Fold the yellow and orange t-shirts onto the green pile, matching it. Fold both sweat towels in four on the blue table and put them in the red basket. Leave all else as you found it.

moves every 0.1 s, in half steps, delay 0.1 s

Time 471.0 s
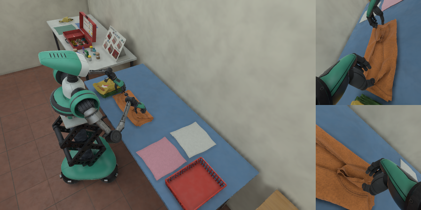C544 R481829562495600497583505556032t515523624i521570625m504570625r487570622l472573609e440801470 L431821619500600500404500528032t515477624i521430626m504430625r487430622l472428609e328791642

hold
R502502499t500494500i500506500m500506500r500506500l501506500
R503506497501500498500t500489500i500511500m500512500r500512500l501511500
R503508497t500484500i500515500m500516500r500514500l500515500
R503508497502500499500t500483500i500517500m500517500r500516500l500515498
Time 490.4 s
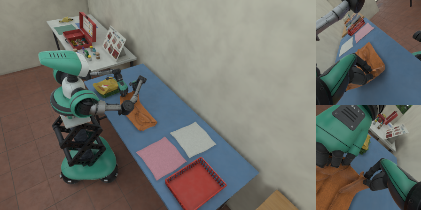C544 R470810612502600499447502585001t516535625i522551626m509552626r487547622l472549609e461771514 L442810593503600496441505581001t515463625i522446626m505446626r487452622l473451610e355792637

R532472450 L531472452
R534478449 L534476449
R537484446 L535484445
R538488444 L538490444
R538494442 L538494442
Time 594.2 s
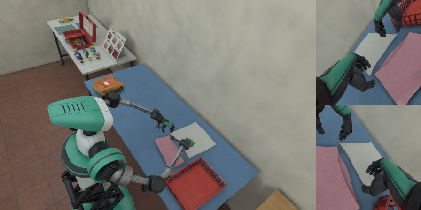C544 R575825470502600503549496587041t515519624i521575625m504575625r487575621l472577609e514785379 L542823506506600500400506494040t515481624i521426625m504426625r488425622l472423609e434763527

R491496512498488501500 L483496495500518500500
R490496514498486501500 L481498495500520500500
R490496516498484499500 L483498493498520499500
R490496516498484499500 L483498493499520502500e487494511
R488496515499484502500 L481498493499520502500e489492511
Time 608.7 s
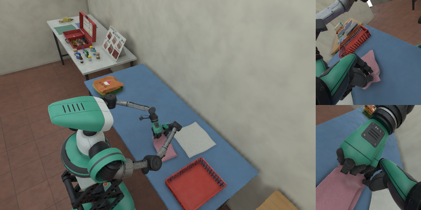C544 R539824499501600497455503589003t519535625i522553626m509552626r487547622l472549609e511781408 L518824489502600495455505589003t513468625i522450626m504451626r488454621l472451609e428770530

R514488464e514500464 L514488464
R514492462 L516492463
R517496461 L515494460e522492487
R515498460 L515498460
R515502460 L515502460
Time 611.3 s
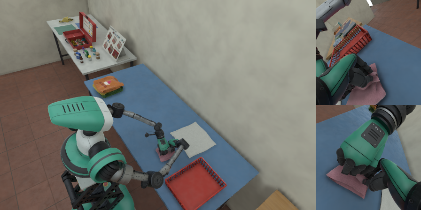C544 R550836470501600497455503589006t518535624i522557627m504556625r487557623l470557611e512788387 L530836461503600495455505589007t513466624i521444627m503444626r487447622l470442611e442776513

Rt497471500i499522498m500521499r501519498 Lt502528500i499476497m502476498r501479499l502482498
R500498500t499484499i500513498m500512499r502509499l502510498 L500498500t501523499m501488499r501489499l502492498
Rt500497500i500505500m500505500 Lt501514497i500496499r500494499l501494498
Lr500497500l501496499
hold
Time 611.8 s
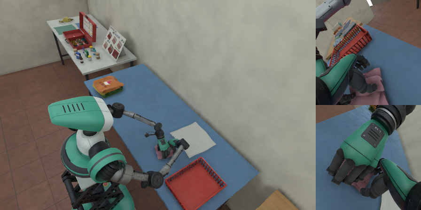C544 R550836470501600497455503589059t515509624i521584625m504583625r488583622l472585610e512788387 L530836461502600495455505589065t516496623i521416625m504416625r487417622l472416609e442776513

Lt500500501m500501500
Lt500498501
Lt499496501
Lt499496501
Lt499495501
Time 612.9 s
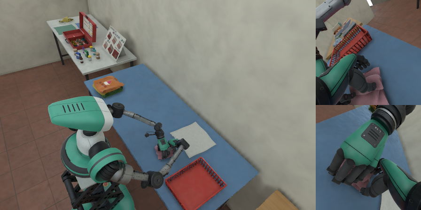C544 R550836470501600497455503589058t515510625i521583626m504583625r488584622l472585610e512788386 L530836461502600495455505589057t515489624i521417625m504417625r487417622l473414609e442776513

L501498498
R501498498 L499498498t499499501
R501496498
L501498498
R500496500501500498500 L501498498
R501496498 L501496498t501500500e504490501
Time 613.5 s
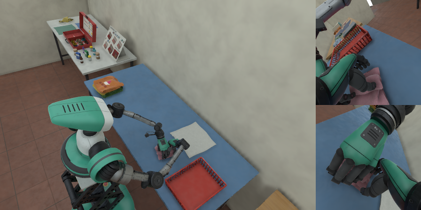C544 R551835470501600497455503589058t515510625i521583626m504583625r488584622l472585610e513788386 L530836460502600495455505589056t514488625i521417625m504417625r487417622l473414609e443776513

Le504490501
L500496500
R500498500 L501498498t500501499
R501498498 L501498498
R501496498 L501498498
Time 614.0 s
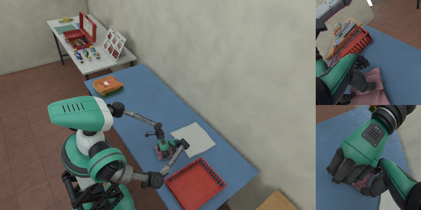C544 R551835469502600497455504589058t515510625i521583626m504583625r488584622l472585610e513787386 L530835460502600495455505589057t515489624i521417625m504417625r487417622l473414609e443775513

hold
L501496498
R500498500
hold
R501498498
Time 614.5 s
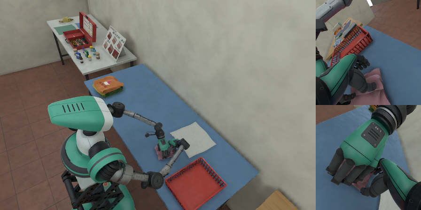C544 R551834469502600497455504589058t515510625i521583626m504583625r488584622l472585610e513787385 L530835460502600495455505589058t515490624i521417625m504417625r487417622l473414609e443774513

hold
hold
hold
R498496501t500494500i500506500m500506500r500506500l501504500 L498496501500502500500t500505500i500495500m500495500r500495500l500495500
R497492503t500492500i500507500m500507500r500508500l501505499 L497492503t500508500i500493500m500492500r500492500l500493499
R497492505499502502500m500506500l501504499 L497490505i500494500
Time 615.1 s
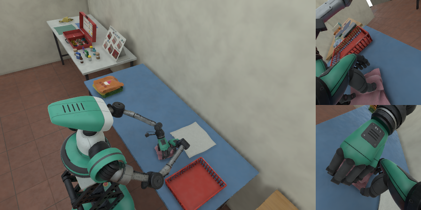C544 R551834469502600497455504589068t515506625i521588626m504588625r488589622l473589609e513787385 L530834460502600495456505590066t515494624i521412625m504413625r487412622l472409609e443774513

R496494507l500504499 L497492505
R496496507l500502499 L496496507
R496500509l500502500 L496498509
R495502511 L493502511
R495504511 L493504511
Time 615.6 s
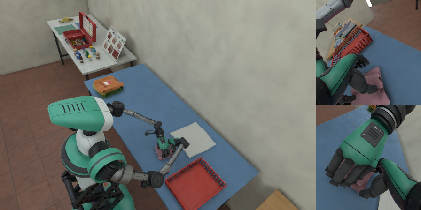C544 R550833471501600497456503590073t515502625i521590626m504591625r488591622l473593608e513787387 L529833462502600495456505590073t515497624i521410625m504409625r487409622l473407608e442774515

R496506509 L496508509
R497508505 L498508506
R498508501 L499508502
R499510502 L500508500
R499510502 L498510499
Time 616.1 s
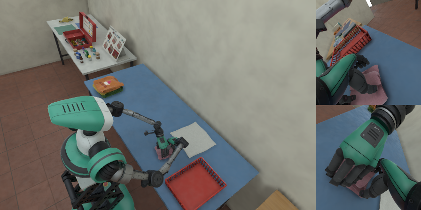C544 R549835473501600497456503590073t515502625i521590626m504591625r488591622l473591608e512788388 L528835463502600495456505589073t515497624i521410625m504409625r487409622l473407608e441775515

R500510500 L498510501
hold
L500502500
Lt500500501
hold
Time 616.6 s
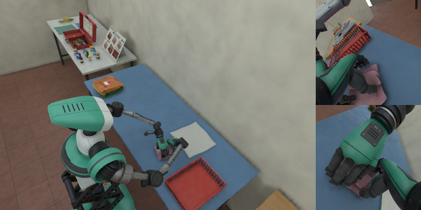C544 R549837473501600497456503590073t515502625i521590626m504591625r488591622l473591608e512788388 L528837463502600495456505590073t515497624i521410625m504409625r487409622l473407608e441776515

hold
R501500496 L502500494
R503498490 L505500489t501500500
R506498487 L506500485
R506498485 L506498487
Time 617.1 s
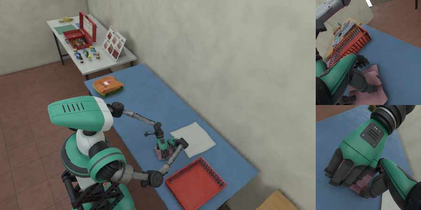C544 R550836471501600497456503590073t515502625i521590626m504591625r488591622l473591608e512788387 L529837462502600495456505590073t515498625i521410625m504409625r487409622l473407608e442776514

R506498485501498498500 L506498485
R506496485 L506498485t500499499
R507494483 L507496483
R507492483 L507494483502500501500
R508492484 L509490482
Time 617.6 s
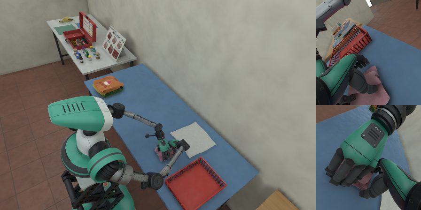C544 R551836467502600497455504589073t515502625i521590626m504591625r488591622l473591608e512788384 L531836458502600496456505590072t515497624i521410625m504409625r487409622l473407608e444775511

R509492482 L509490482
R509494480 L509492482
R508496479 L508494479
R508496479 L508496477
R509496480 L509498480
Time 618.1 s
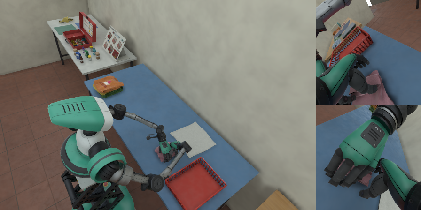C544 R554834462502600497455504589073t515502625i521590626m504591625r488591622l473591608e513787381 L533834453502600496456504590072t515497624i521410625m504409625r487409622l473407608e447775507

R509498480 L509498480
R509500480 L509498480
R508500479 L508498479
R508500479 L507500481
R507500481 L507500483
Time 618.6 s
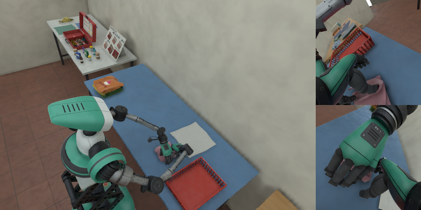C544 R556834457502600497455504589073t515502625i521590626m504591625r488591622l473591608e513787378 L535834448502600496456504590072t515497624i521410625m504409625r487409622l473407608e449774503

R508500486 L508502484
R507500487 L508502486
R506502487 L506502485e509494490
R506502485 L506502487
R506502487 L506502487
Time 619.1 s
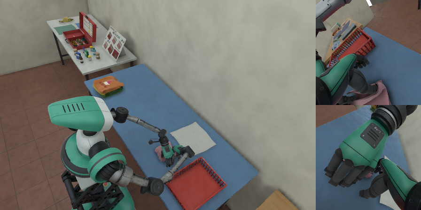C544 R558835454502600497455504589073t515502625i521590626m504591625r488591622l473591608e513787376 L537835444502600496456504590072t515497624i521410625m504409625r487409622l473407608e452774500

hold
hold
R498500499
hold
L501498498
R501496496 L501494496
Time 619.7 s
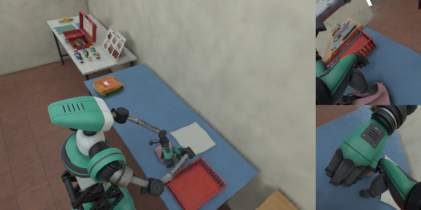C544 R558835453502600497455504589073t515502625i521590626m504591625r488591622l473591608e513787375 L537835443502600496456504590072t515497624i521410625m504409625r487409622l473407608e452774499

R504490493498500501500 L504490493498500499500
R505488489 L504486491
R505486489 L505486489
R505484489 L504484491
R504482491 L503482490
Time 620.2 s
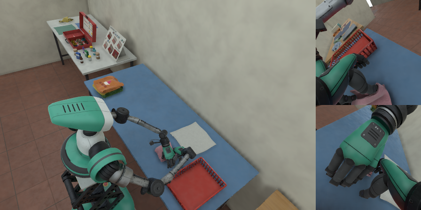C544 R559832450502600496455504589073t515502625i521590626m504591625r488591622l473591608e514786374 L538832441502600495456505590072t515497624i521410625m504409625r487409622l473407608e453773497

R504480493 L502478492
R504478493 L502478492
R503478495 L502478494
R503478497 L502478494
R503480497e505488495 L501478496
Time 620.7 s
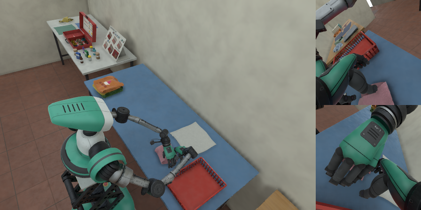C544 R560827449502600496455504589073t515502625i521590626m504591625r488591622l473591608e515784373 L539827439502600495456505590072t515497624i521410625m504409625r487409622l473407608e454770497

R503480497 L501480496
R503482497 L499482498
R501484498 L499484498
R500490500
L500496500
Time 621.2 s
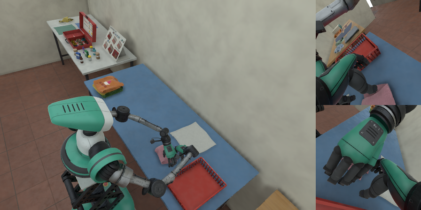C544 R561823448502600496455504589073t515502625i521590626m504591625r488591622l473591608e515782372 L539823438502600495456505590072t515497624i521410625m504409625r487409622l473407608e454769498

hold
hold
R494496509t500504500i500496500m500494500r500496499l499495501 L490494514500498500500t500492501i500506500m500506500r500505500l500505501
R487490517502502501500t500509500i500490500m500489500r500490500l499495501 L480488528500496500500t500487501i500512500m500511500r500511500l500511501
R483488525t500510500i500490500m500494500r500490500l499497500 L478484538t500487500i500512500m500512500r500512500l500512501
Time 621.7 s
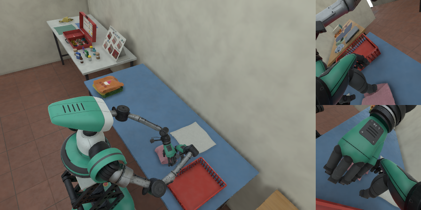C544 R560822450501600497456504590064t515506625i521585626m504585625r488587622l473585610e515783373 L537822441502600495455505589059t515490625i521416625m504415625r487414622l473414609e452769502

R485488525t500508500i500497500m500495500r500495500l500501499 L476484537500496500500t500501500i500502500m500503500r500507500l500505500e477490548
R485490525502500501500t500503500i500498500m500497500r500497500l500503498 L475484539500496500500t500491499i500505500m500503500r500506500l500504500
R484490523t500498500m500499500l499502498 L474486543500496500500t499500500i500503500m500502500r500502500l500501500
R481492524t501506499i500494499m500498499l499499498 L474486545500496500500t500497500i500504500m500505500r500503500l500503500
R481492526502502501500t500501500i500499500m500499500l499504499 L473488547500496500500t501491498i500505499m500503499
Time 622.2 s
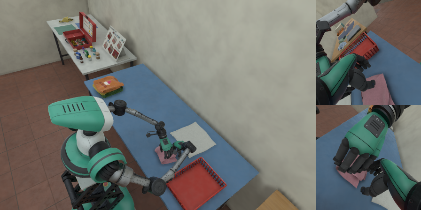C544 R556820456501600498456502590051t515513625i521578625m504580625r488580622l473582610e515783375 L531818451503600495452506587044t515483624i521424625m504423625r487424622l473421609e446767514

R480494530t500505500i500498500m500498500l500501499 L472488551500494500500t502476495i499512498m500506499
R480496530t500499500i500502500m500500501l500498500 L471492554499490502500t500498500i500501500m500501500
R477498531502500501500t500499500m500501500 L471492556499486502500t499509502i500496501e459490547
R478498529m500501500l500499500 L470492558499482502500e452488547
R478500529 L470492560500482500500e451488545
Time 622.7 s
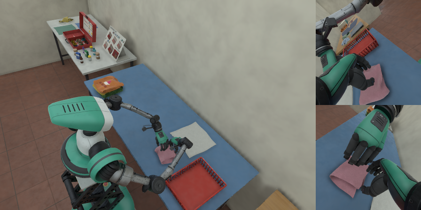C544 R551819464500600499457501590049t515515625i521579625m504579625r488580622l473582610e515785378 L524816465503600496443506582038t515479624i521426625m504426625r487425622l473423609e435766526

R475498531 L469492562500482500500i500499500
R475500531502500501500 L469494564500482500500
R477498531 L471494565499480502500
R478500527 L471496565499480502500
R479498525 L471498563500480500500
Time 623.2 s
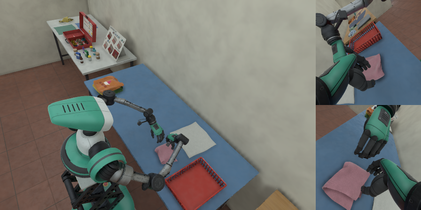C544 R545819471500600500457500590049t515515625i521579625m504579625r488580622l473582610e514786383 L516814481504600496430506571040t515481625i521425625m504426625r487425622l473423609e422764535

R482500522 L472500559500482500500
R482500520 L474500557500482500500e455488521
R485502519 L475500555499482502500
R487502517502500501500 L477500554499482502500
R488504515 L479500548500482500500
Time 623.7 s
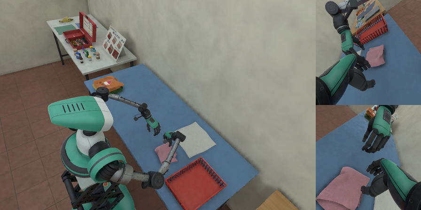C544 R541819477500600500457500590049t515515625i521579625m504579625r488580622l473582610e513786386 L510814496505600496419506558040t515481625i521425625m504426625r487425622l473423609e409762540

R488506513 L479500546502484501500
R489506511 L480500544502486501500
R491506510 L482500543500486500500
R491506510 L483500541500486500500
R491504510 L484498537500486500500
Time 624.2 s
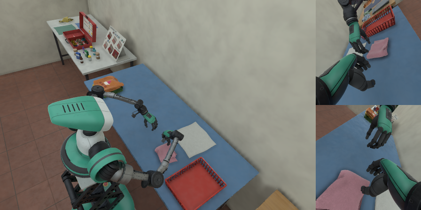C544 R538821480500600500457500590049t515515625i521579625m504579625r488580622l473582610e512787387 L504814508505600497411506546040t515481625i521425625m504426625r487425622l473423609e401761543

L489498524
hold
hold
hold
hold
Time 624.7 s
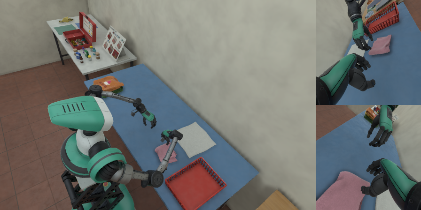C544 R537821481500600500457500590049t515515625i521579625m504579625r488580622l473582610e512788388 L504814511505600497410506544040t515481625i521425625m504426625r487425622l473423609e398761543

R498510499498498499500
R496518499496498499500
R497524497496498499500
R497526497496498499500
R497528497495498497500
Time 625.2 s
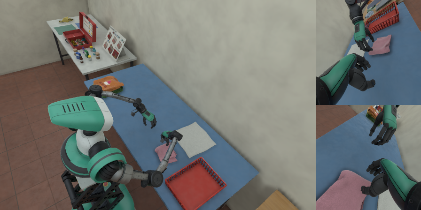C544 R537827480501600497455503589049t515515625i521579625m504579625r488580622l473582610e512788388 L504814511505600497410506544040t515481625i521425625m504426625r487425622l473423609e398761543

R494530498495498497500
R494530498495498497500
R495530497494498498500
R497528497495498497500
R497528497497498497500
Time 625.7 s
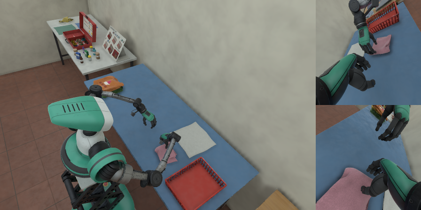C544 R536834479503600493454508588049t515515625i521579625m504579625r488580622l473582610e510790389 L504814511505600497410506544040t515481625i521425625m504426625r487425622l473423609e398761543

R494526498497498497500
R496522499496498499500
R498512499
hold
hold
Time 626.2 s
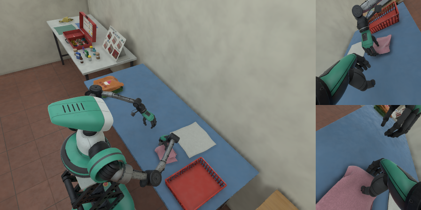C544 R535838479504599491453510588049t515515625i521579625m504579625r488580622l473582610e510791390 L504814511505600497410506544040t515481625i521425625m504426625r487425622l473423609e398761543

R501500498
R501502498
R500504500
R500504500
R498506499
R501506498
R501506498
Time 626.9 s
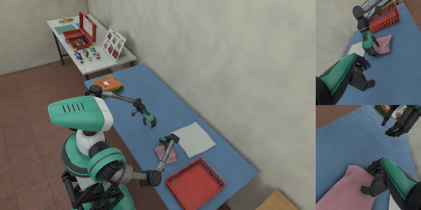C544 R535839479504599491453510588049t515515625i521579625m504579625r488580622l473582610e509791390 L504814511505600497410506544040t515481625i521425625m504426625r487425622l473423609e398761543

R500504500
R500506500
R501506498
R501506498t500499500
hold
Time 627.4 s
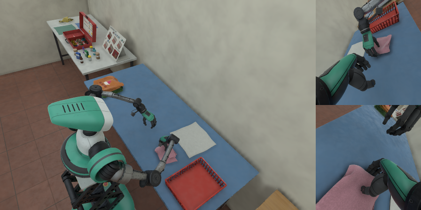C544 R535841479504599491453510588049t515515625i521579625m504579625r488580622l473582610e509792390 L504814511505600497410506544040t515481625i521425625m504426625r487425622l473423609e398761543

hold
hold
R500502500t500505500i500495500m500495500r500495500l500496500
R500504500
Ri500495500m500495500r500495500
Rt500505500i500495500m500495500r500495500l500496500
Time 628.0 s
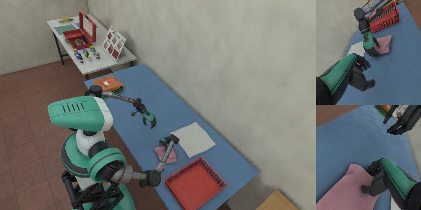C544 R535841478505599490453511588043t515517625i521574625m504574625r488575622l473578609e509792390 L504814511505600497410506544040t515481625i521425625m504426625r487425622l473423609e398761543

R500504500i500495500m500495500r500494500
Rt500505500i500495500m500495500r500494500l500496500
Rt500506500i500495500m500495500r500494500l500496500
Rt500507500i500495500m500495500r500494500l500496500
Rt500502499i500495500m500495500r500494500l500496500
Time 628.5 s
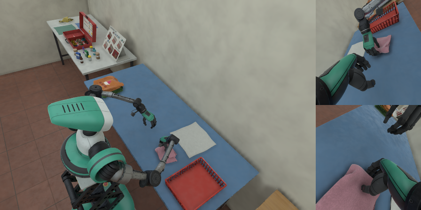C544 R536841478505599490453511588032t515519625i521567626m504566626r488565622l472571610e509792390 L503814511505600497410506544040t515481625i521425625m504426625r487425622l473423609e398761543

R498504499t500502499i500494500m500494500r500494500l500495500
Ri500494500m500494500r500494500l500495500
Ri500494500m500494500r500494499l500494500
R500504500i500493499m500494499r500494499l500494500
Ri500492499m500493499r500494500l500494500
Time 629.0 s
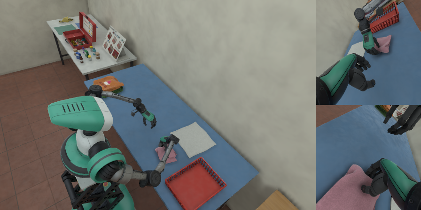C544 R535841478505599490453511588026t515517624i521559626m504558626r488556622l472562610e509792390 L503814511505600497410506544040t515481625i521425625m504426625r487425622l473423609e398761543

R500506500i500493499m500494499r500495500l500494500
Rt500503500i500494500m500494500r500495500l500494500
Ri500494500m500495500r500494500l500494500
R501504498i500492499m500494500l500494500
Rt500507500i500494498m500498499l501493500
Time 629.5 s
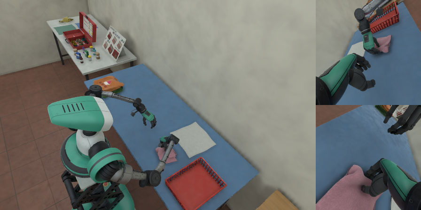C544 R535841479505599490453511588020t515517625i522552626m504551626r487548622l472553610e509792390 L503814511505600497410506544040t515481625i521425625m504426625r487425622l473423609e398761543

Rt502523496i499489496m500494497
Rt503538489i498482492m501491495
Rt505547481i497477488m501488493
Ri497477488m501488494
Rt504542482
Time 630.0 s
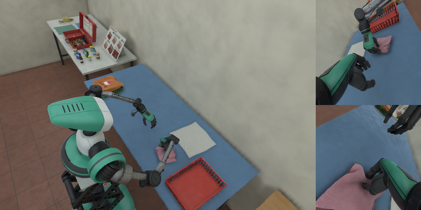C544 R536841478505599490453511588007t516526624i521548625m506548624r487548622l473549610e509792390 L504814510505600497410506544040t515481625i521425625m504426625r487425622l473423609e398761543

hold
Rt504544481m501488494
hold
R498504501
Rt504544480
